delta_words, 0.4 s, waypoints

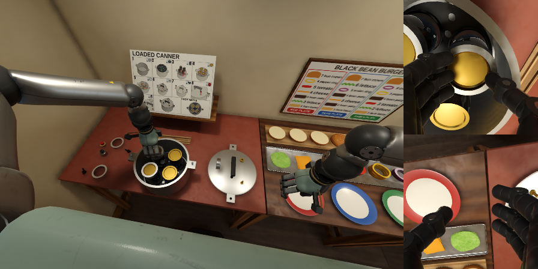R 340 580 177, 0 100 1, -98 -1 22, 45, tips 0 -30 145, 23 32 147, 0 32 147, -23 33 147. L -223 635 394, 0 100 -1, -10 1 99, 35, tips 0 26 144, 23 -27 146, 0 -27 147, -23 -27 146. Base. Camera 1588, 0 80 60, 100 0 0

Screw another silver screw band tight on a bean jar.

R up 1 away 1 tipaway 0 open 1t500500500i500500500m500500499r500501500 L right 2 down 11 near 3 tipnear 1 cw 51 open 11t500512503i500497501m500500500r500497501 B500500500
